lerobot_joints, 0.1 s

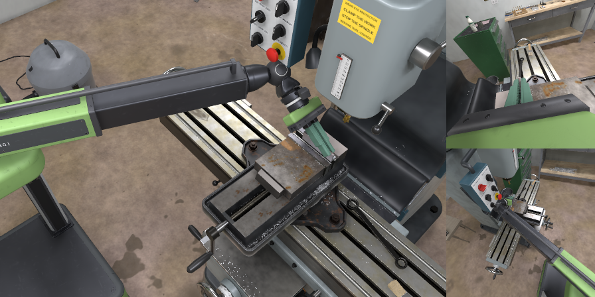R joints -66 372 -56 -70 77, 626 816 1056, 85 0 -53, 0 -100 0, 5. Torso joints 692. Camera 995 102 2047, -45 40 -80, 65 76 1
{"j1.pos": -66.2, "j2.pos": 372.3, "j3.pos": -55.6, "j4.pos": -70.3, "j5.pos": 76.7, "grip.pos": 5, "t1.pos": 692.2}

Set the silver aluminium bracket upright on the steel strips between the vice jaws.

{"j1.pos": -66.3, "j2.pos": 372.2, "j3.pos": -55.7, "j4.pos": -70.3, "j5.pos": 76.7, "grip.pos": 0, "t1.pos": 686.5}
